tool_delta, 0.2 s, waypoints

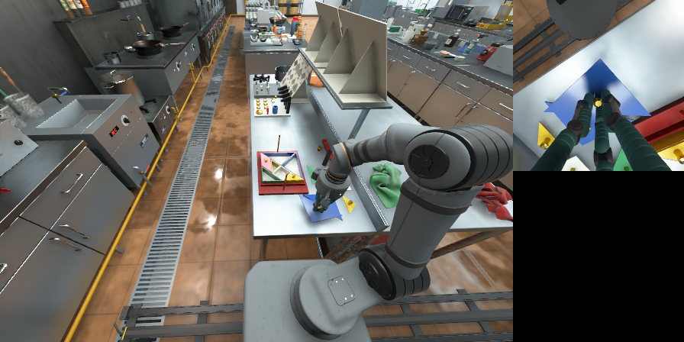R 258 632 357, -1 100 -1, -97 -1 -23, 15. Base. Camera 1511, 0 75 66, 100 0 0

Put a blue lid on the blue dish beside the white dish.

R452487468500500521492 B500500500
